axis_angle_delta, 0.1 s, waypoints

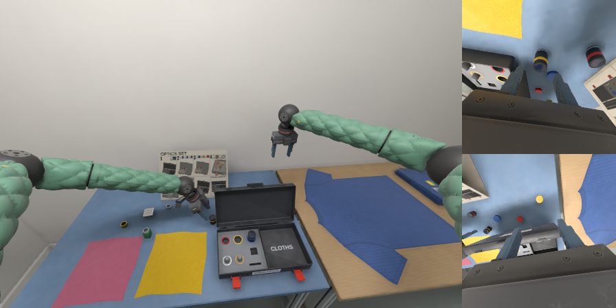R 880 -231 355, 0 0 -100, 12 -99 0, 69. L 722 140 94, 1 -43 -90, 100 4 -1, 58. Base. Camera 156 3 835, 83 2 -56, 2 -100 0

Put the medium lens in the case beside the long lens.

right position: 0.0 0.0 0.0; rotation: -0.52 -0.55 -0.65 0.1
left position: 0.1 -0.4 -0.9; rotation: 0.46 -0.37 0.81 0.8; gripper: 5.5
base: 0.0 0.0 0.0
